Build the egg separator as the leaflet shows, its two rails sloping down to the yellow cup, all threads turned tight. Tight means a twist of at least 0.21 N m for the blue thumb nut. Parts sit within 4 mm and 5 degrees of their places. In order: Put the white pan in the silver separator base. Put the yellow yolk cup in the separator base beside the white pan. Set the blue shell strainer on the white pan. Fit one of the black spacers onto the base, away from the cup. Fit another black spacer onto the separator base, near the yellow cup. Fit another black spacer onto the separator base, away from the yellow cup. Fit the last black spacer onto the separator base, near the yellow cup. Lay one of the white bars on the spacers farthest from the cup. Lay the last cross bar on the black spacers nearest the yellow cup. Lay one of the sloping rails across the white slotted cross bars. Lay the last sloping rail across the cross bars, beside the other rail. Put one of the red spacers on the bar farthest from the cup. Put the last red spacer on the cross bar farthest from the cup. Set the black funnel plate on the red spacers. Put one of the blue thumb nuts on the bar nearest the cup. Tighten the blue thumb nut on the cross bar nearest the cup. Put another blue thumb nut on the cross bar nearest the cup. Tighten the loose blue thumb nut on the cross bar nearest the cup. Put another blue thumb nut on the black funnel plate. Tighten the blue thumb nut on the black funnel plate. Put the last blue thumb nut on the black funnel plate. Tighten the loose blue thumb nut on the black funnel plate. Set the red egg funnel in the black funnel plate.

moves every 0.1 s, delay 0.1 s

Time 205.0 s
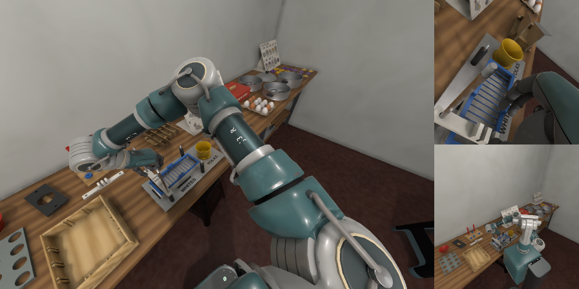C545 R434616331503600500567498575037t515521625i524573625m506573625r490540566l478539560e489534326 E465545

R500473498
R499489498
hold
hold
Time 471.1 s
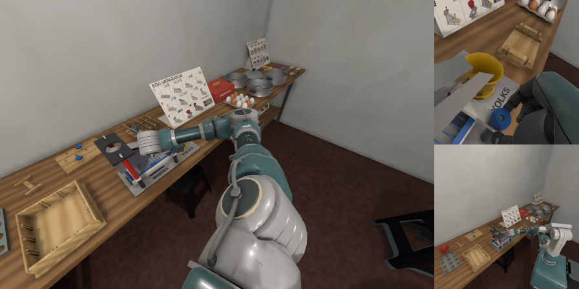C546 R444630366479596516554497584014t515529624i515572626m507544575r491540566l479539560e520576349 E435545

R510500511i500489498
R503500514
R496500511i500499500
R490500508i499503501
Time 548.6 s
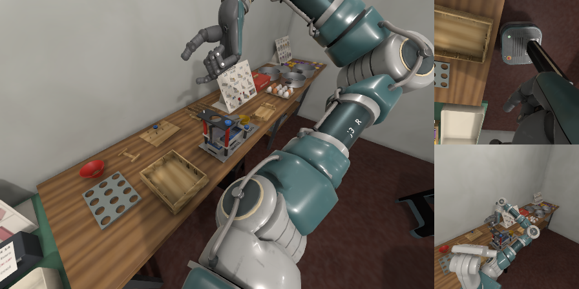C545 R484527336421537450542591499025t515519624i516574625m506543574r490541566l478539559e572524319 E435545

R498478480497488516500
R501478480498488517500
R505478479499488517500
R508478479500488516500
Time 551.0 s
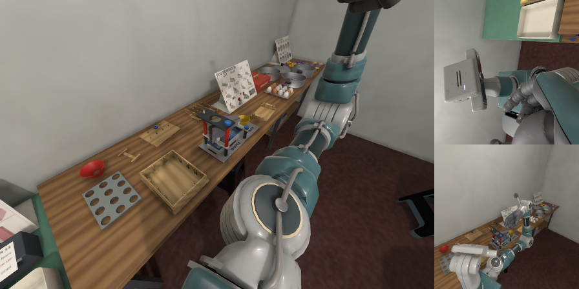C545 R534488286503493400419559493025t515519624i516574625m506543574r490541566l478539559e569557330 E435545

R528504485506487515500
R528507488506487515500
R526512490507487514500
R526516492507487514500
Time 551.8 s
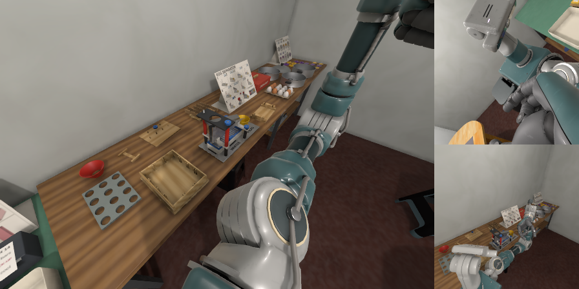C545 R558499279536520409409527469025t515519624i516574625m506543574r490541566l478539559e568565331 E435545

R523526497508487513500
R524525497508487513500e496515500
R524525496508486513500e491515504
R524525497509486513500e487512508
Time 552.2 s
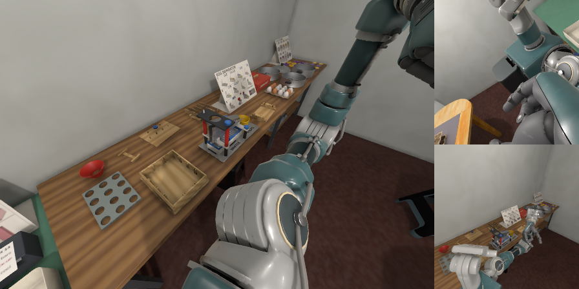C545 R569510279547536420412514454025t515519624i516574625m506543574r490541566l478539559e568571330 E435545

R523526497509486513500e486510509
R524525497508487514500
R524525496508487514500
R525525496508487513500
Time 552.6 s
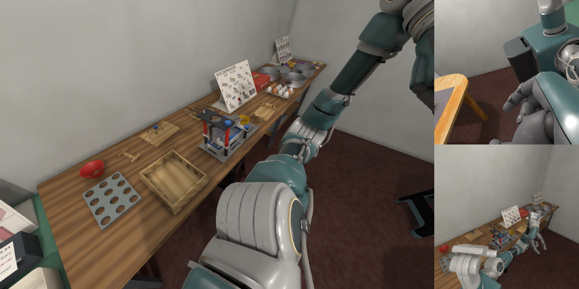C545 R580521278552554434420504440025t515519624i516574625m506543574r490541566l478539559e563575333 E435545

R525526496508486513500
R525526496508486513500
R525526496508486513500
R526525496508487513500
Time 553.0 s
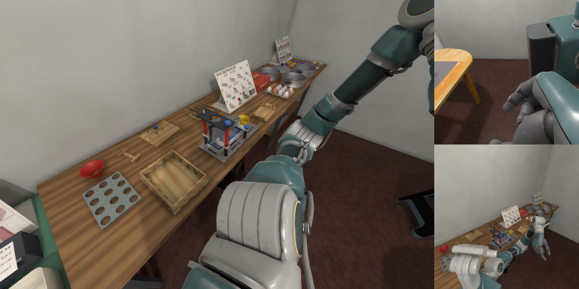C545 R591532278552570451433498426025t515519624i516574625m506543574r490541566l478539559e562578333 E435545

R526525497508487513500
R526525497508486513500
R525526496508486513500
R525526496508486513500e499496502
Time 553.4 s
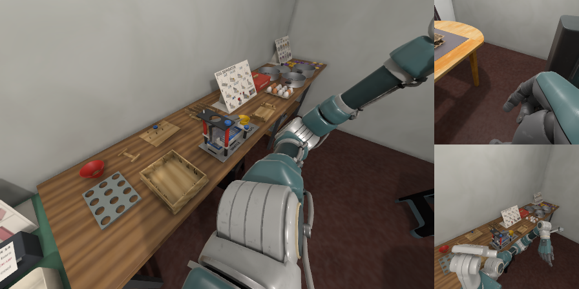C545 R602543277545584469449495414025t515519624i516574625m506543574r490541566l478539559e559577335 E435545

R526526496508487513500
R527525496507487512500
R527525496508487512500
R524524497507487512500
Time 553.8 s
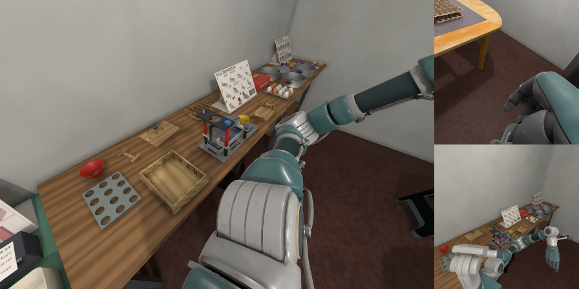C545 R612555277532594485467497406025t515519624i516574625m506543574r490541566l478539559e558573337 E435545

R515515499505491507500
R505505499
hold
hold
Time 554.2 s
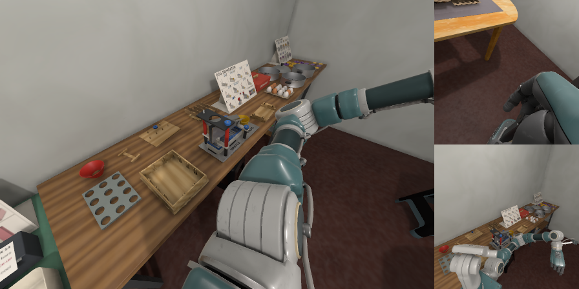C545 R618560277525597494477500403025t515519624i516574625m506543574r490541566l478539559e556564340 E435545

hold
hold
R498499499
R497499500
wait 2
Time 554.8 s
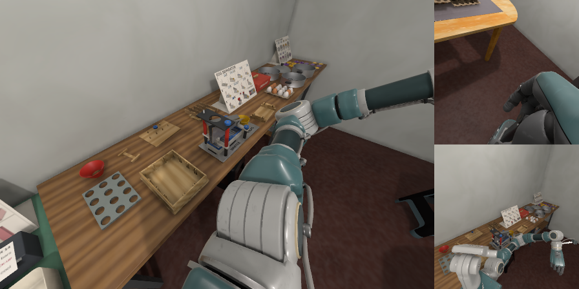C545 R617560277525597494476500403025t515519624i516574625m506543574r490541566l478539559e556565340 E435545

hold
R499499498
R499498497500501500500
R499497495500502500500
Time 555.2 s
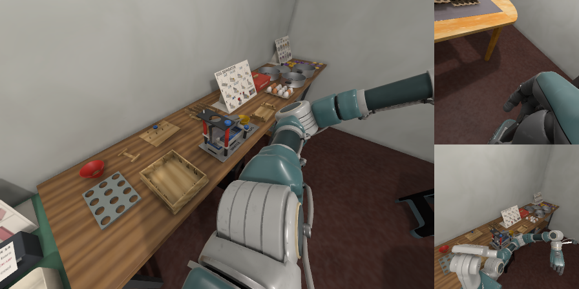C545 R617560277525597494476500403025t515519624i516574625m506543574r490541566l478539559e556565339 E435545

R498496493501502499500
R498497493501502499500e492478507
R499497495e487473508
R499498499e486472508
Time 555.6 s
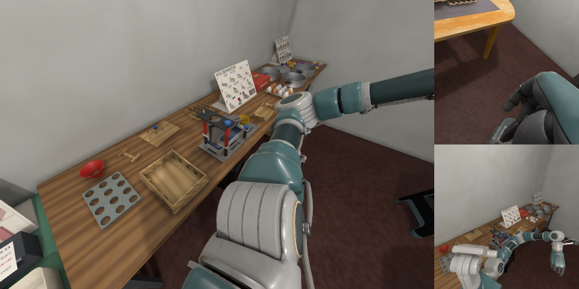C545 R617559275525597494474501404025t515519624i516574625m506543574r490541566l478539559e554559341 E435545

R499500502500499500500
R500501505499498500500e485482507
R500501506499497500500e485483506
R500499505
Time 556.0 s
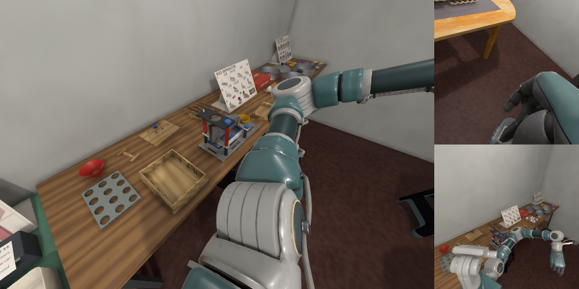C545 R617559276525597494475501403025t515519624i516574625m506543574r490541566l478539559e549550344 E435545

hold
hold
hold
hold
R498499498499500500500
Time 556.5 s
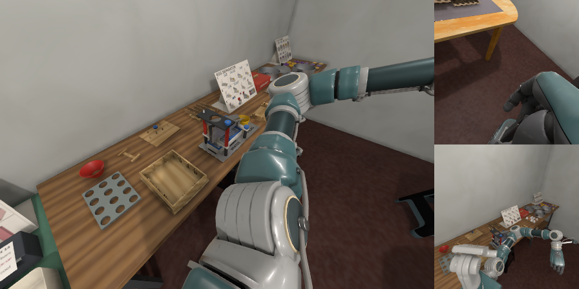C545 R617560277525597494476500403025t515519624i516574625m506543574r490541566l478539559e547548345 E435545

R497498497498500502500
R495496495496501504500
R494494492494501505500
R492491489491501507500
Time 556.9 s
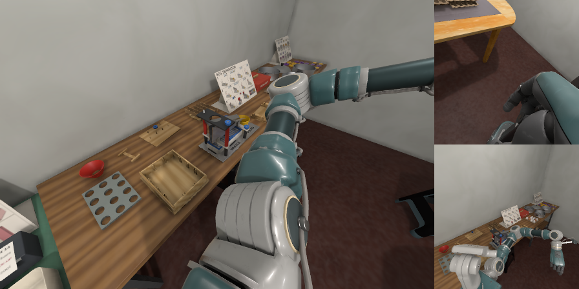C545 R617559276522597491476497403025t515519624i516574625m506543574r490541566l478539559e547548344 E435545

R490489487489502509500
R488486486487504512500
R487483486486505514500
R485480486484506515500
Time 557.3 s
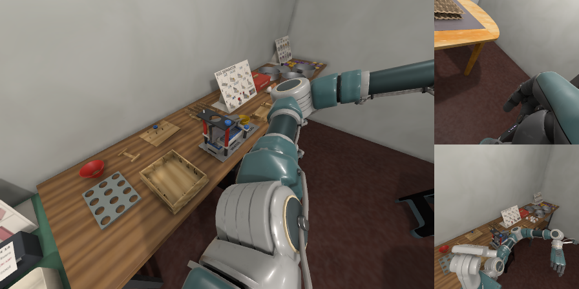C545 R613555271510597477475480405025t515519624i516574625m506543574r490541566l478539559e550552343 E435545

R483476488482507517500
R481472491480509518500
R480468495479511519500e513517491
R480465501478514520500e514521490
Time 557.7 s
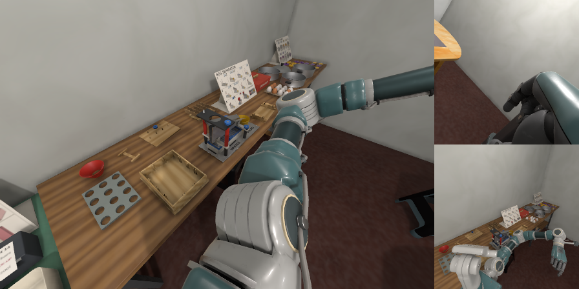C545 R605545266484588454474452416025t515519624i516574625m506543574r490541566l478539559e555557341 E435545

R480464509477517521500e515524488
R480462517476519520500e516524486
R481464527475522519500e516527484
R484467537474524518500e515527483
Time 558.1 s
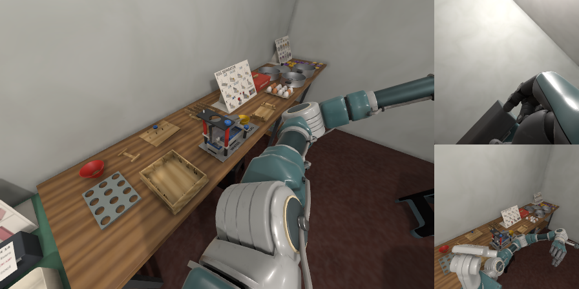C545 R596530269451561438476422442025t515519624i516574625m506543574r490541566l478539559e561566336 E435545

R488473548472526516500e515528481
R492481557471528513500e514529479
R495492565470530510500e514529477
R496503571469530505500e513528476
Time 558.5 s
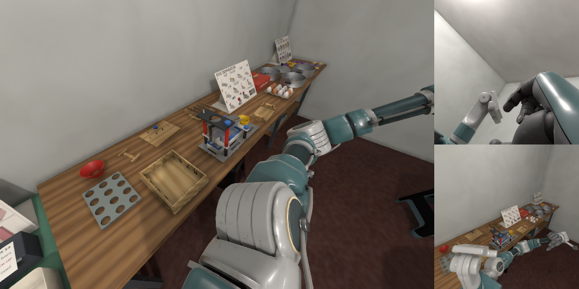C545 R591517288420524445482403484025t515519624i516574625m506543574r490541566l478539559e567577329 E435545

R494510575467529499500
R487512575466527492500
R476509574465524484500
R464503573464522478500e509498491
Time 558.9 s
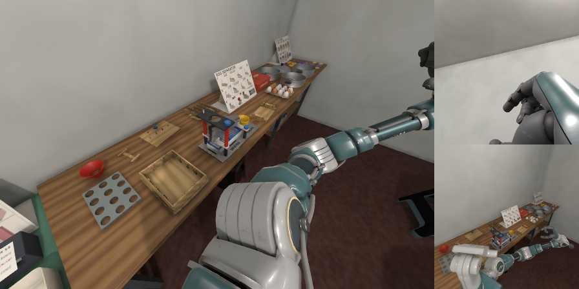C545 R588519319403506475486407534025t515519624i516574625m506543574r490541566l478539559e571586321 E435545

R453497573463522473500e508488497
R447494574463523471500e508481501
R444495575464525470500e509475502
R443499576467528471500e507471505
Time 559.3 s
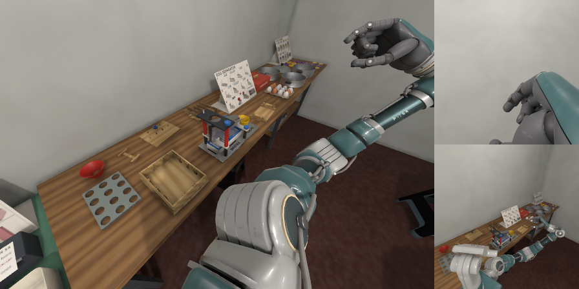C545 R572520350405532496477443579025t515519624i516574625m506543574r490541566l478539559e574583319 E435545

R443504575472531471500e505469506
R446511572478533471500e502469508
R448516568485532472500e500468509
R450519562490528475500e497470510
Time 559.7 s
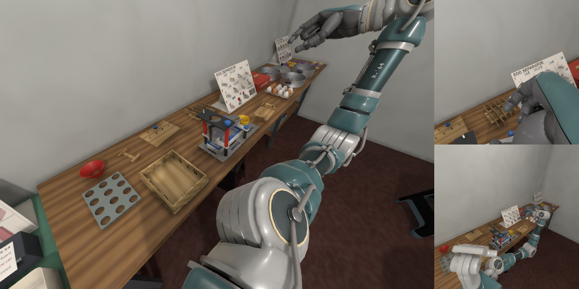C545 R553524381427567511500485599025t515519624i516574625m506544574r490541566l478539559e576571321 E435545

R450521556495523481500e494473511
R450524551498519487500e492475512
R451528546499515491500e491478511
R454532541500512493500e489481511
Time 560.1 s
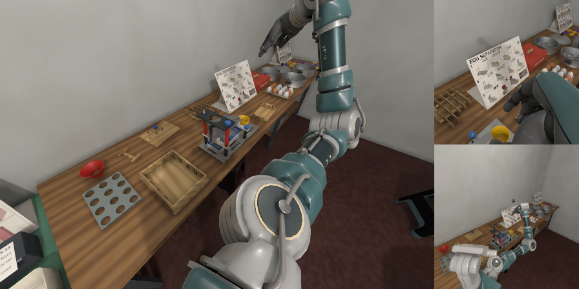C546 R535533405454586523530491595025t515519624i516574625m506544574r490541566l478539559e575560325 E435545

R458535535501510494500e488483512
R462538530502508495500e490486509
R466539525502507496500e489489510
R470540521502505496500e490490508
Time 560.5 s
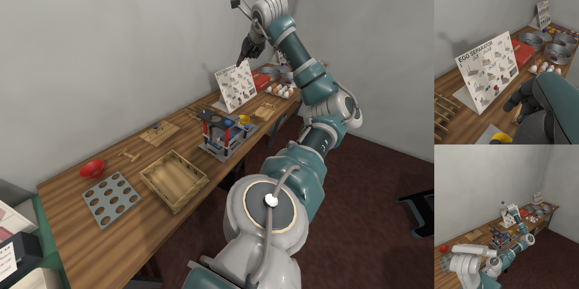C546 R520547420466589529542487590025t515519624i516574625m506544574r490541566l478539559e571553329 E435545

R474538517502504496500e490490508
R479537513501503496500
R483533509501502497500
R487530507501501498500
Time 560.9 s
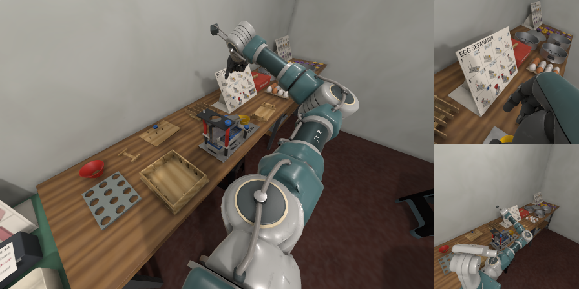C546 R510563428473591532547483587025t515519624i516574625m506544574r490541566l478539559e567550332 E435545

R489525505501501499500
R492520503501501499500
R495515501e496497503
R497509500500500499500e497497502
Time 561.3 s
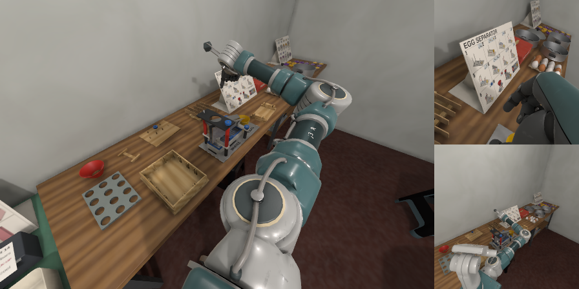C546 R505575431475591533548481586025t515519624i516574625m506544574r490541566l478539559e564549334 E435545

R499504499e498497501
hold
hold
hold
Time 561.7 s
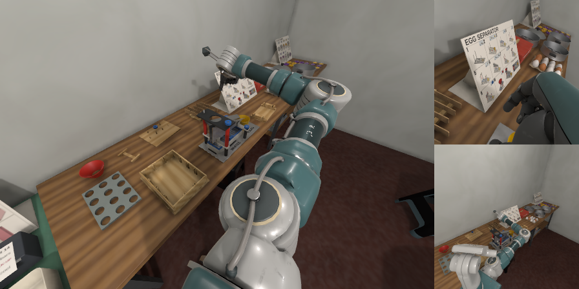C546 R505577431476591533547481586025t515519624i516574625m506544574r490541566l478539559e564548334 E435545

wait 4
R501499498
hold
hold
hold
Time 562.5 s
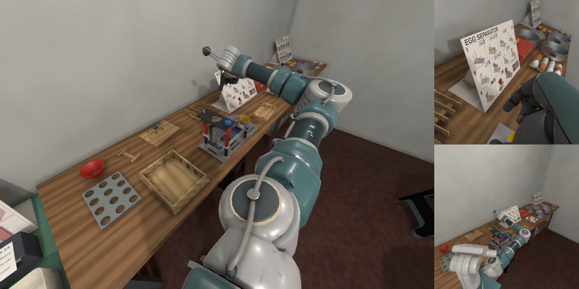C546 R505577431476591533547481586025t515519624i516574625m506544574r490541566l478539559e564548334 E435545

hold
B498496507
B496488518
B493478532
B491470544
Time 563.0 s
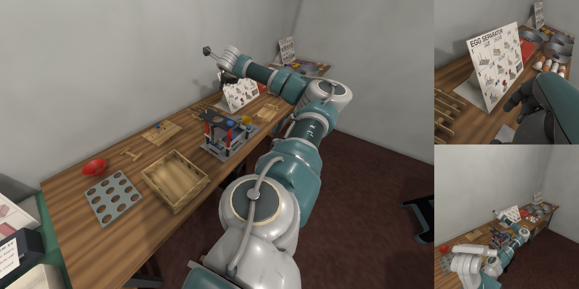C545 R505577432476591534547481586025t515519624i516574625m506544574r490541566l478539559e565548334 E435545

B489463553
B488459560
B488457563
B488457564
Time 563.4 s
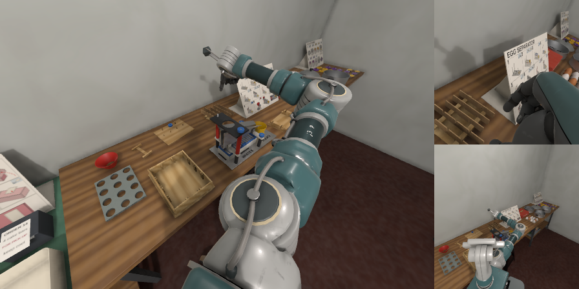C546 R505578431476591533547481586025t515519624i516574625m506544574r490541566l478539559e565548331 E435545

B489459560
B490464554
R499499498 B491470545
B493478534
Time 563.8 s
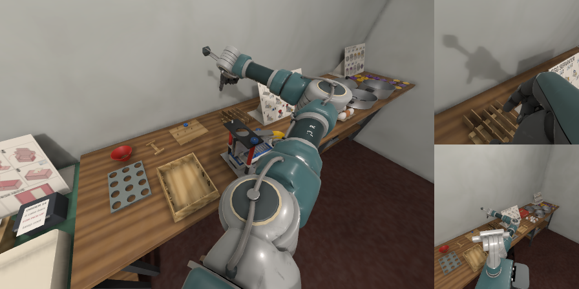C546 R505578431476591533547481586025t515519624i516574625m506544574r490541566l478539559e564548331 E435545

B496486521
B498494510
B494494512
B487487526
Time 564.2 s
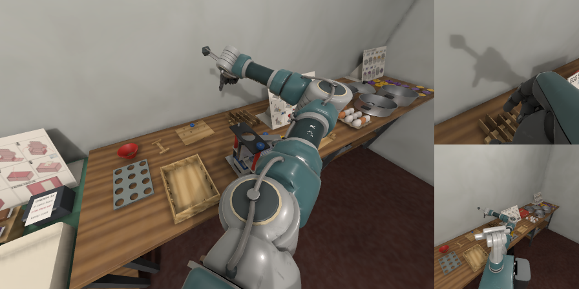C546 R505577430476591533547481586025t515519624i516574625m506544574r490541566l478539559e564548333 E435545

B479476545
B473467559
B469461568
B467458573
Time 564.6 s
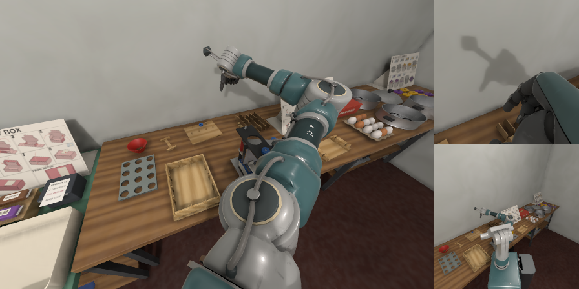C545 R505577432476591533547481586025t515519624i516574625m506544574r490541566l478539559e565548332 E435545

B468459573
B471463567
B475469557
B481477543
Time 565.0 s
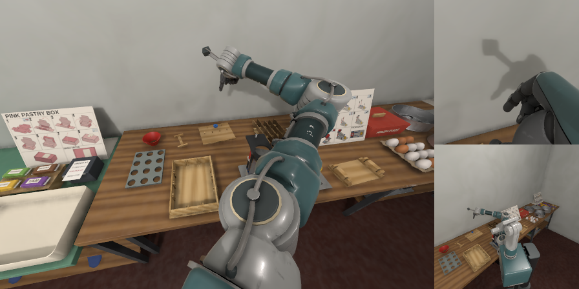C546 R505578431476591533547481586025t515519624i516574625m506544574r490541566l478539559e564548332 E435545

B488486526
hold
hold
hold
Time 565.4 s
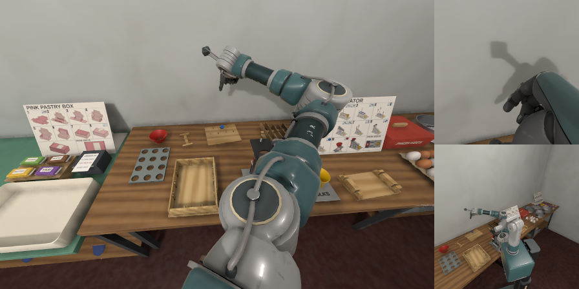C546 R504577430476591533547481586025t515519624i516574625m506544574r490541566l478539559e563548334 E435545

hold
hold
hold
hold
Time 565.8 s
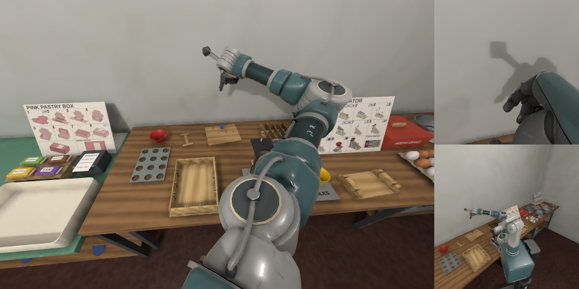C546 R505577431476591533547481586025t515519624i516574625m506544574r490541566l478539559e564548334 E435545

hold
R500519502498500500500t500498500i499502500
R500539506496500500500
R500552508495500499500
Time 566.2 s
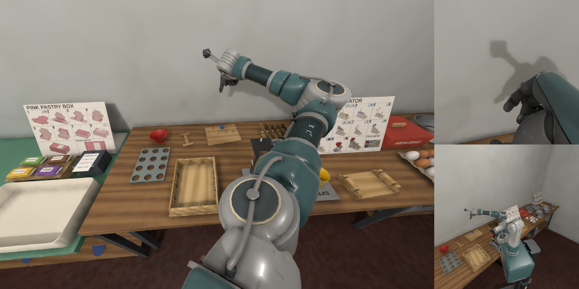C545 R505582432476592531547483586026t515518624i515575625m506544574r490541566l478539559e564548335 E435545

R500550508495500500500
R500550507495500500500
R500549506495500500500
R500550507495500499500
